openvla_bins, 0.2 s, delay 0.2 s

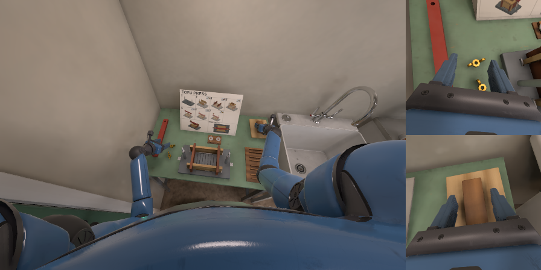R 431 -73 1004, 6 -28 96, 100 6 -4, 64. L -252 51 873, 30 -18 94, 91 35 -23, 60. Base. Camera 870, 0 -53 -85

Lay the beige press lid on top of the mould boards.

128 128 128 128 128 128 66 128 128 128 128 128 128 164 128 128 128
